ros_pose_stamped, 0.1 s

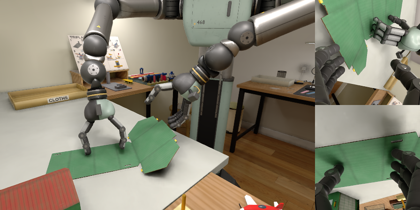R 672 -208 824, 21 27 -94, -65 76 8, 85, tips 0 -53 145, 23 49 147, 0 50 146, -23 50 146. L 556 -69 926, 22 -65 -73, 32 -66 68, 84, tips 0 52 145, 23 -56 146, 0 -50 147, -23 -50 147. Base. Camera 1074 144 1139, -87 -38 -33, -41 91 1
right_pose: {position: {x: 0.6724, y: -0.2079, z: 0.8240}, orientation: {x: -0.335, y: 0.926, z: 0.095, w: 0.149}}
right_gripper: {position: 0.0849}
right_thumb: {thumb_x: 0.0000, thumb_y: -0.0528, thumb_z: 0.1454}
right_index: {index_x: 0.0230, index_y: 0.0495, index_z: 0.1471}
right_middle: {middle_x: 0.0000, middle_y: 0.0499, middle_z: 0.1464}
right_ring: {ring_x: -0.0230, ring_y: 0.0499, ring_z: 0.1464}
left_pose: {position: {x: 0.5564, y: -0.0689, z: 0.9263}, orientation: {x: 0.909, y: 0.194, z: 0.040, w: 0.366}}
left_gripper: {position: 0.0839}
left_thumb: {thumb_x: 0.0000, thumb_y: 0.0517, thumb_z: 0.1451}
left_index: {index_x: 0.0230, index_y: -0.0558, index_z: 0.1462}
left_middle: {middle_x: 0.0000, middle_y: -0.0498, middle_z: 0.1469}
left_ring: {ring_x: -0.0230, ring_y: -0.0498, ring_z: 0.1469}
base: {forward: 0.0000, left: 0.0000, turn_left: 0.000}

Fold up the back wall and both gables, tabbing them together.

right_pose: {position: {x: 0.6709, y: -0.2069, z: 0.8127}, orientation: {x: -0.336, y: 0.925, z: 0.087, w: 0.154}}
right_gripper: {position: 0.0859}
right_thumb: {thumb_x: 0.0000, thumb_y: -0.0530, thumb_z: 0.1455}
right_index: {index_x: 0.0230, index_y: 0.0519, index_z: 0.1481}
right_middle: {middle_x: 0.0000, middle_y: 0.0502, middle_z: 0.1464}
right_ring: {ring_x: -0.0230, ring_y: 0.0502, ring_z: 0.1464}
left_pose: {position: {x: 0.5731, y: -0.0848, z: 0.9515}, orientation: {x: 0.892, y: 0.186, z: 0.050, w: 0.410}}
left_gripper: {position: 0.0844}
left_thumb: {thumb_x: 0.0000, thumb_y: 0.0519, thumb_z: 0.1453}
left_index: {index_x: 0.0230, index_y: -0.0391, index_z: 0.1474}
left_middle: {middle_x: 0.0000, middle_y: -0.0502, middle_z: 0.1469}
left_ring: {ring_x: -0.0230, ring_y: -0.0502, ring_z: 0.1469}
base: {forward: 0.0001, left: -0.0001, turn_left: 0.000}
